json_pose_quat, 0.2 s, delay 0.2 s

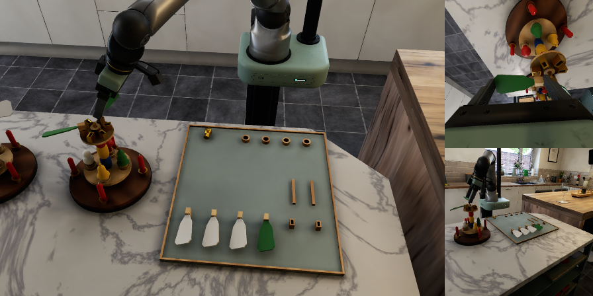R 581 -406 1090, -5 -44 -90, 99 -11 0, 96. Base. Camera 1304 -61 1699, -69 -6 -72, -9 100 0
{"arm": {"position": [0.581, -0.406, 1.090], "rotation": [0.149, 0.727, 0.649, -0.170], "gripper": 0.096}, "base": [0.000, 0.000, 0.000]}

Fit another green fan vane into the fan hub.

{"arm": {"position": [0.581, -0.406, 1.078], "gripper": 0.086}}
